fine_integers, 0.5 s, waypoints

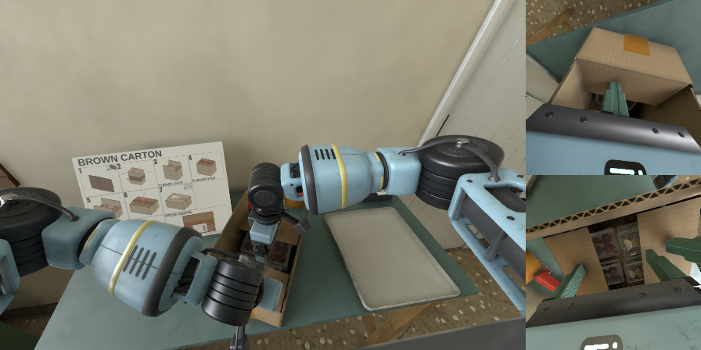R 418 -79 122, -1 -6 -100, -88 47 -2, 110. L 325 -39 116, 38 -23 -89, 48 88 -2, 0. Base. Head -9 40. Camera 111 -13 622, 76 -11 -64, -15 -99 0
41795,-7858,12183,15943,-26552,727,11000,32527,-3910,11573,6617,26112,-1899,0,0,0,0,-1487,7005

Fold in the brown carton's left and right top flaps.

41341,-7631,10804,15934,-26490,656,10985,31093,-2332,16124,7144,26002,-1989,4000,-1,0,0,-1483,7007
